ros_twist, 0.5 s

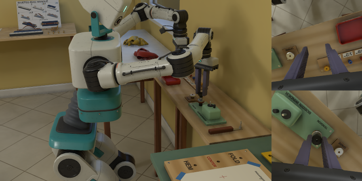R 496 -57 79, 0 0 -100, -64 77 0, 25. L 435 155 122, 0 0 -100, 0 100 0, 46. Base. Camera 126 -1374 648, 5 92 -38, 100 -7 -3

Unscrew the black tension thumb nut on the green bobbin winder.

right_twist: {linear: {x: 0.001, y: 0.000, z: 0.000}, angular: {x: 0.00, y: 0.00, z: 0.11}}
right_gripper: {position: 0.036}
left_twist: {linear: {x: 0.000, y: 0.000, z: 0.000}, angular: {x: 0.00, y: 0.00, z: 0.00}}
left_gripper: {position: 0.046}
cmd_vel: {linear: {x: 0.000, y: 0.000}, angular: {z: 0.000}}
